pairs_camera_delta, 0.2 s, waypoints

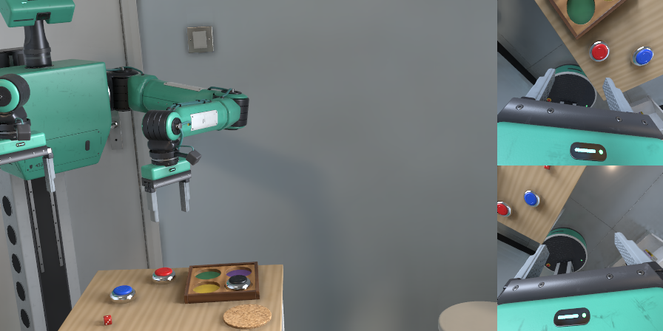R -466 57 1418, 6 96 26, -75 22 -63, 110. L -187 109 1629, 6 96 26, -72 22 -65, 80. Camera 669, -6 -96 -26

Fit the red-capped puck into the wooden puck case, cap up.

R: position x=+1 y=+0 z=+0 rotation rx=-0.1 ry=+0.0 rz=+0.0 | L: position x=-17 y=+85 z=-25 rotation rx=+0.0 ry=+2.0 rz=+0.4
